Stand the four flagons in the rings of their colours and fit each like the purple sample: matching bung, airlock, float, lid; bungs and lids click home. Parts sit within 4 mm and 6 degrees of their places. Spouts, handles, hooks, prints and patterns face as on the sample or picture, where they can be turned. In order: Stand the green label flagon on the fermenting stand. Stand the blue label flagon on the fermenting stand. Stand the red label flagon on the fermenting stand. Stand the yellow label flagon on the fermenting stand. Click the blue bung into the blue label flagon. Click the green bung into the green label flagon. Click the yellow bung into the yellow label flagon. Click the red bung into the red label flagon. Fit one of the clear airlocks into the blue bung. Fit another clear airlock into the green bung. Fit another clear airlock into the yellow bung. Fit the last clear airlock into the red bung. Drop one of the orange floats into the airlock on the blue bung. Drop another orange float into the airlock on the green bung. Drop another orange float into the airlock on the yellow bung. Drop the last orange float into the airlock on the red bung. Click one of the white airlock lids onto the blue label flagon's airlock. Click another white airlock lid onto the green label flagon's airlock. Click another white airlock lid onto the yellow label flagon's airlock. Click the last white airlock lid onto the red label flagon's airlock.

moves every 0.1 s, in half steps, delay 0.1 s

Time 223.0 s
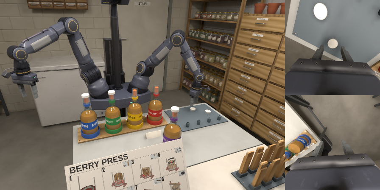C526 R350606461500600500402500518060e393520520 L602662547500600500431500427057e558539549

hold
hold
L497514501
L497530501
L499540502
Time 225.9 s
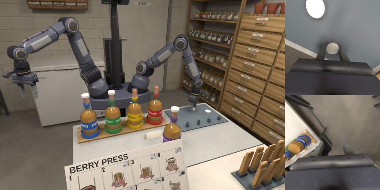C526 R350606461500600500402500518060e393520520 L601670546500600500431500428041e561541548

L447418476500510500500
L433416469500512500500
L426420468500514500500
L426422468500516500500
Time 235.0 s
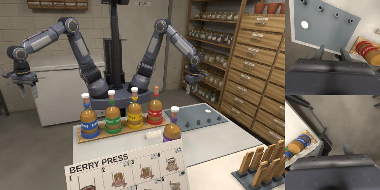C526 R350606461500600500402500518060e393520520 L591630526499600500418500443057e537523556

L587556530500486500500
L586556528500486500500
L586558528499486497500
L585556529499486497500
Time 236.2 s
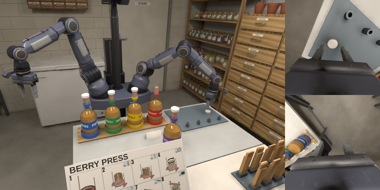C526 R350606461500600500402500518060e393520520 L629662537499600500431500428057e569554540

hold
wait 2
L498498499
L496496499
hold
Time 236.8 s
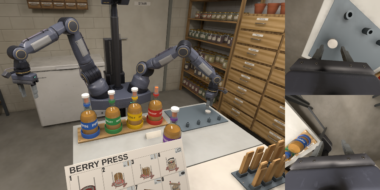C526 R350606461500600500402500518060e393520520 L629662537500600500431500428057e569554540

hold
hold
L499514502
L497530501e508520490
L497540501e511526487
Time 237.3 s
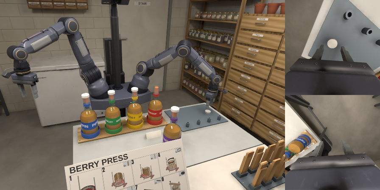C526 R350606461500600500402500518060e393520520 L629663537500600500431500428057e569554540

L497540501
L499534502
L499524502
L500512500498500499500
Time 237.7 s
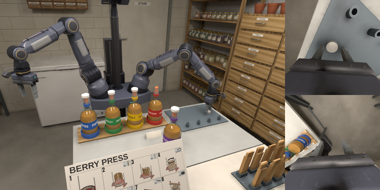C526 R350606461500600500402500518060e393520520 L629671537500600501431500428057e571560538

hold
hold
L499496502500500500479
hold
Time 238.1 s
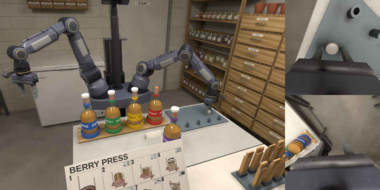C526 R350606461500600500402500518060e393520520 L629673537500600500431500428057e572560539

L499498502
hold
hold
hold
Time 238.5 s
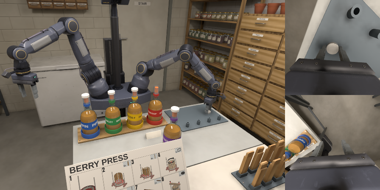C526 R350606461500600500402500518060e393520520 L629673537500600500431500428041e572560539

hold
L497500501500500500493
L497500501500500500504
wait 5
L496476500
L486450497500502500500
L465428491500506500500
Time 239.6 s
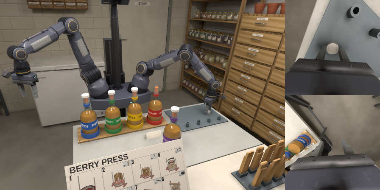C526 R350606461500600500402500518060e393520520 L628670537500600500431500428041e570557539

L442422485500508500500
L427422479500510500500
L419424476500510500500
L417426478500512500500e424430516
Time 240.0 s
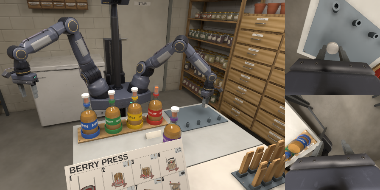C526 R350606461500600500402500518060e393520520 L618656534500600500427500432041e560544541

L417430478502512501500e426438522
L415430477502512501500e429440536
L418432478499512502500e433446548
L418430478499514502500
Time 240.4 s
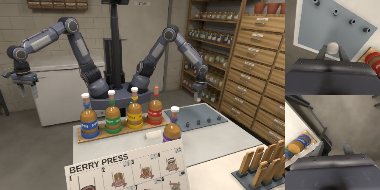C526 R350606461500600500402500518060e393520520 L597639528501600500421500439041e540527550

L417430478502514501500
L415430477502512501500
L419432476500512500500
L419430476499514502500
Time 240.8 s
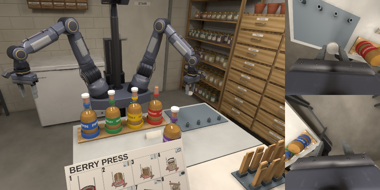C526 R350606461500600500402500518060e393520520 L582626524500600500416500446041e532520562

L417430478499514502500
L415430477500514500500
L415432477500512500500
L415436477501512503500
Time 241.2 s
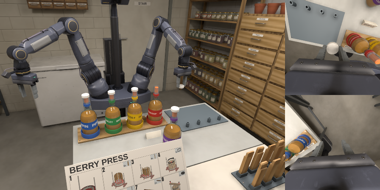C526 R350606461500600500402500518060e393520520 L564611518501600500411500455041e534521584

L409440475501512503500
L405448473500512500500
L403458473500512500500
L402478472499510502500
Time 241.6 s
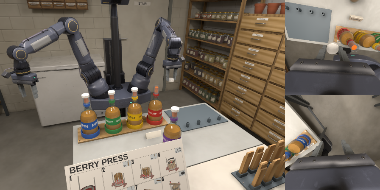C526 R350606461500600500402500518060e393520520 L544598513501600500407501463041e537522589

L407500474499508502500
L432518483499506502500
L460528492499506502500
L484522498
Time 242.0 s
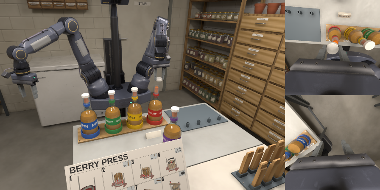C526 R350606461500600500402500518060e393520520 L526597507500600500405500469041e533520583

hold
hold
hold
hold
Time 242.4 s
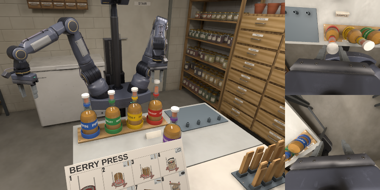C526 R350606461500600500402500518060e393520520 L524600506500600500404500471041e532520581

hold
L501500503
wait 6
L501512503
L501526503
L501528503
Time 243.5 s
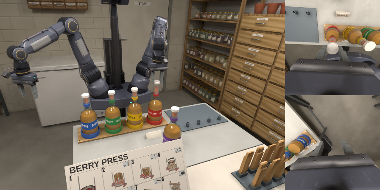C526 R350606461500600500402500518060e393520520 L524602507500600500404500471041e531520581

L501520503
L501514503
L501512503
hold
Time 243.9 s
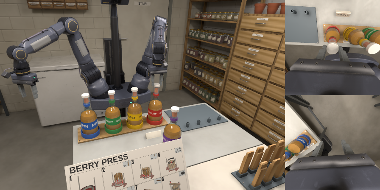C526 R350606461500600500402500518060e393520520 L524607507500600500404500471041e530519579

L501502503
hold
hold
L499506502500500500490
L499516502
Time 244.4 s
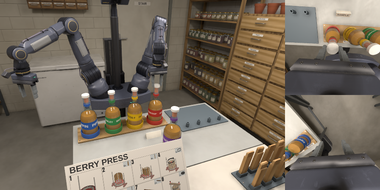C526 R350606461500600500402500518060e393520520 L524607506500600500404500471041e530519579

L501520503
L501522503
hold
hold
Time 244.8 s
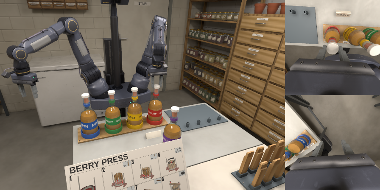C526 R350606461500600500402500518060e393520520 L524608506500600500404500471041e529519578

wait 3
L501512503
L503502503500500500513
L501500503
hold
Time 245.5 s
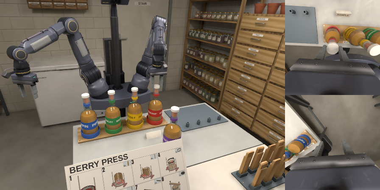C526 R350606461500600500402500518060e393521520 L524608506500600500404500471041e530519578

L501500503
hold
hold
L501478503
L500458504500500500530
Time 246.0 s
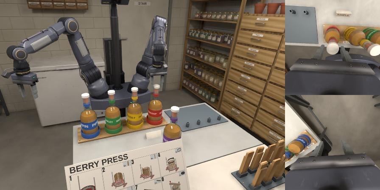C526 R350606461500600500402500518060e393520520 L524608506500600500404500471054e530519578

L496442518
L492432533500500500540
L488436549500500500540
L485450558500500500540
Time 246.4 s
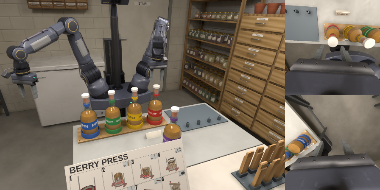C526 R350606461500600500402500518060e393520520 L523595511500600499404500471054e537523589

L486466555500500500540e547530541
L491478541502500501535e535524526
L496490522
hold
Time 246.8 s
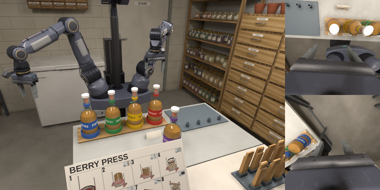C526 R350606461500600500402500518060e393520520 L520589520500600500404500471104e544527595

L499500502
L499500502
hold
hold
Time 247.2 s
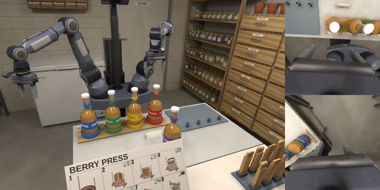C526 R350606461500600500402500518060e393520520 L520588521500600500404500471110e545528595

hold
hold
hold
hold
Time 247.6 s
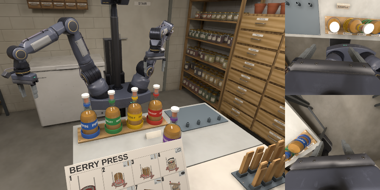C526 R350606461500600500402500518060e393520520 L520588521500600500404500471110e545528595

hold
hold
hold
hold
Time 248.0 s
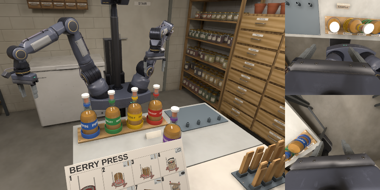C526 R350606461500600500402500518060e393520520 L520588521500600500404500471110e545528595

done
